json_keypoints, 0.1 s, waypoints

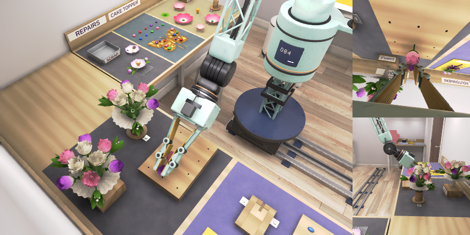R 1070 -27 87, 82 3 -57, -4 100 0, 17. Camera 1332 248 778, -49 -41 -77, -64 77 -1
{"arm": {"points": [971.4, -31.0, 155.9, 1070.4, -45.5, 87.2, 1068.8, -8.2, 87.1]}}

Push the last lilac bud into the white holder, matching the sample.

{"arm": {"points": [971.6, -31.4, 171.2, 1070.4, -43.9, 102.1, 1068.9, -9.7, 102.2]}}
